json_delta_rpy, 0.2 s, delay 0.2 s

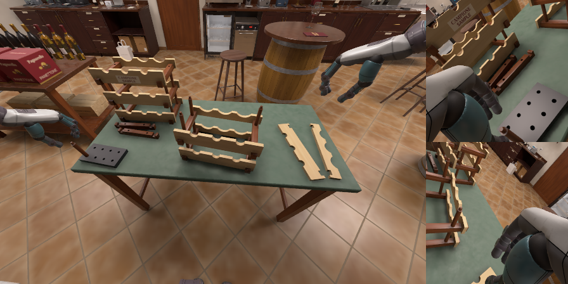R 668 -355 335, 0 0 -100, 77 64 0, 31, tips 21 32 153, 29 83 154, 5 84 155. L 549 640 150, 0 0 -100, -89 45 0, 40, tips 22 -28 153, 30 -88 154, 6 -88 154. Base. Head 5 50. Camera 211 7 593, 64 5 -77, 8 -100 0

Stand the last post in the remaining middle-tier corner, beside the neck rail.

{"left": {"position": {"x": -0.2, "y": 0.1, "z": -9.7}, "grip": 0.30, "thumb": {"thumb_x": 0.1, "thumb_y": -2.8, "thumb_z": -0.1}, "index": {"index_x": 0.0, "index_y": 2.5, "index_z": 0.2}, "middle": {"middle_x": 0.0, "middle_y": 3.6, "middle_z": 0.0}}}
